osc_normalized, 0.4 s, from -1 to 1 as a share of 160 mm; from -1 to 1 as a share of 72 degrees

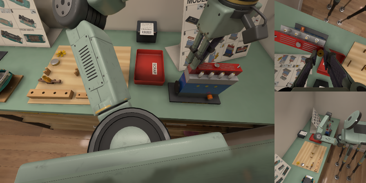R 437 -228 205, 0 0 -100, -15 99 0, 20. Base. Head -8 61. Camera 221 -10 448, 48 -7 -88, -15 -99 0

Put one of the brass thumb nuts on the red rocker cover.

[-0.001, 0.004, -0.001, -0.001, -0.001, -0.647, 1.00, 0.000, 0.000, 0.000, 0.000, 0.000]
